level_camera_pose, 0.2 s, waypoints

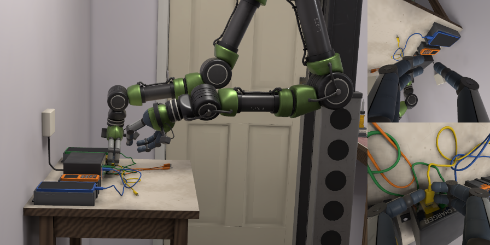R -228 493 1882, 0 89 -45, 16 -44 -88, 10, tips 0 -14 129, 12 12 130, -12 15 131. L -122 335 1543, -58 70 42, -80 -37 -48, 17, tips 0 17 146, 12 -16 147, -12 -17 147. Base. Camera 1347, 1 17 98, 100 -3 0
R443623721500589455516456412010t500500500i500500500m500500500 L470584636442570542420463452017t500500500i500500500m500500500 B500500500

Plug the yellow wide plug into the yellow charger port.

R442623720500589455516456412000t500503498i500499499m500496499
